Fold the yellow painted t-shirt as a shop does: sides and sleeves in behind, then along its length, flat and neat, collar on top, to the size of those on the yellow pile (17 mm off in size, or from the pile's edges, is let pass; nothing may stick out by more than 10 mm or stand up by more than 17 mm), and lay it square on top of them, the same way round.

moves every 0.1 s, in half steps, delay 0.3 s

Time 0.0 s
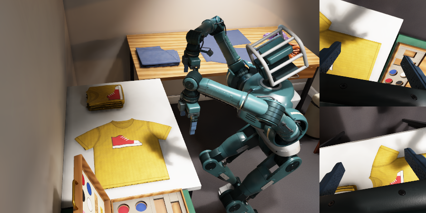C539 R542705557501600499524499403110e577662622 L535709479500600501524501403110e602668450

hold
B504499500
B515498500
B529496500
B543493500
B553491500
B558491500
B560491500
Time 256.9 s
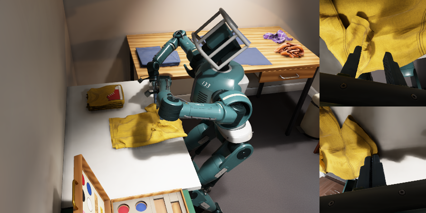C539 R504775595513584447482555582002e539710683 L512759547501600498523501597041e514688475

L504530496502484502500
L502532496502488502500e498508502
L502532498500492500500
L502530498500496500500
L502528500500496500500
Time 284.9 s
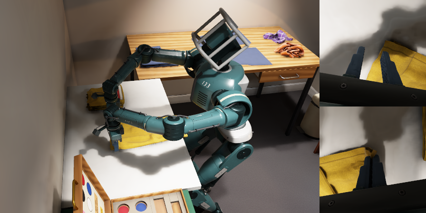C539 R443764548495598519484481597002e484697602 L453764494500600500461500592031e518699460

R504510472514496503500 L509480481500480500500
R504512472514496503500 L509484481498478500500
R502510474514496503500 L507486480498478500500e511486489
R502512476512496503500 L510488479500478500504e511486487
R503514480512498501500 L510490479500476500500
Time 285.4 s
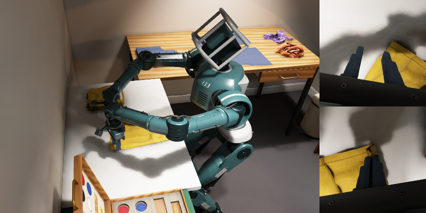C539 R444766541492595531480468593002e487700587 L455758490500600500445500583035e521696456

R503514482510498501500 L509492481500476500500
R501516484510498503500 L509494481500476500500
R501516486508498503500 L509494481500474500503
R503516486506500500500 L509494481500474500500
R503516488506500500500 L509494483500476500500
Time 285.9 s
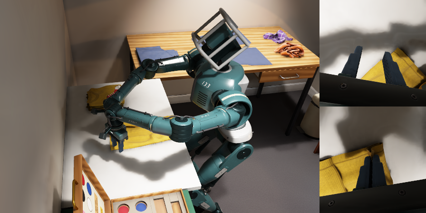C539 R444769535490591540479459589002e491705575 L458756484500600500428500570039e525694452

R501514492506498502500 L507496482500478500500
R500512494 L507498484498478500500
R500510496504500500500 L507498486498478500500e509492493
R500508496 L505498488500482500503e508490495
R502504496 L503500492500490500500
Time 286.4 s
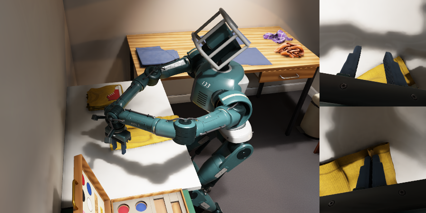C539 R445773532488589544478454586002e495710568 L460754479500600500413500550042e527693449

hold
L500500500500500500500
hold
hold
hold
